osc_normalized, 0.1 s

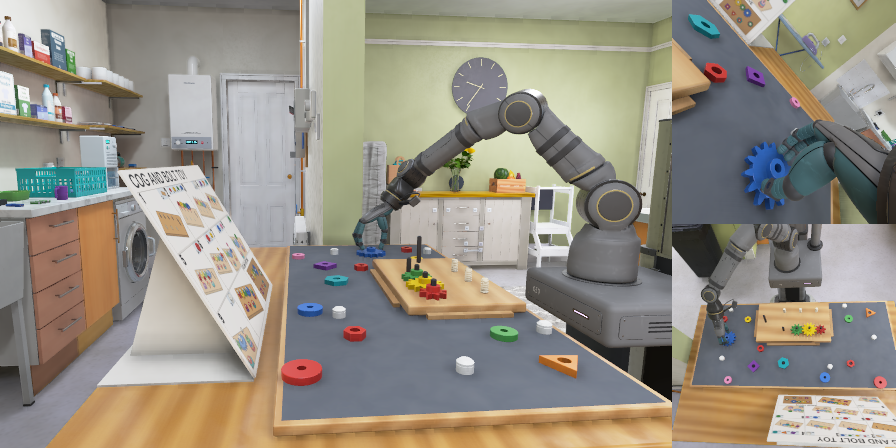R 513 -270 38, 0 0 -100, 100 -1 0, 37, tips 13 15 105, 18 64 106, 3 64 105. Base. Camera 721 882 265, -10 -98 -14, -100 10 1

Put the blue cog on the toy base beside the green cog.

[-0.001, -0.003, -0.001, 0.000, 0.000, 0.000, 0.13, -0.001, 0.009, 0.000, 0.002, -0.016, 0.000, 0.000, -0.009, 0.000, 0.000, 0.000, 0.000]
